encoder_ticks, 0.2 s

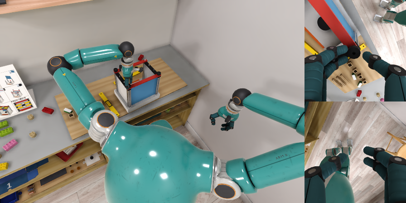R joints -17 139 36 130 127 -63 145, 298 -242 265, 3 1 -100, -6 -100 -1, 31, tips 0 -25 145, 12 23 147, -12 23 147. L joints 90 86 -66 118 -72 94 -111, 371 289 272, -1 0 -100, -96 -27 1, 27, tips 0 22 145, 12 -22 146, -12 -21 146. Torso joints 487. Base. Camera -240 -3 1001, 59 13 -79, 32 -94 8
1850,3629,2457,3524,3498,1334,3702,31,0,-25,145,12,23,147,-12,23,147,3075,3030,1298,3394,1227,3112,788,27,0,22,145,12,-22,146,-12,-21,146,487,0,0,2048

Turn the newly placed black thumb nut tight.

1852,3629,2457,3524,3498,1333,3702,30,0,-24,145,12,23,146,-12,23,146,3101,3033,1268,3392,1232,3101,1120,30,0,24,145,12,-22,146,-12,-23,147,487,0,0,2048
